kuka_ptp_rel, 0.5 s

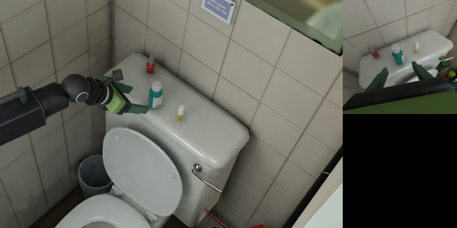R joints -77 182 0 -41 0, 252 871 977, 17 73 -66, 97 -23 0, 79. Torso joints 646. Camera 781 235 2000, -32 52 -79, 76 64 11

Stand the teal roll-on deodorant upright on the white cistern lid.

PTP_REL {A1 0.01, A2 -2.7, A3 0.04, A4 0.93, A5 -0.02}
SET_torso({t1 -24.1})
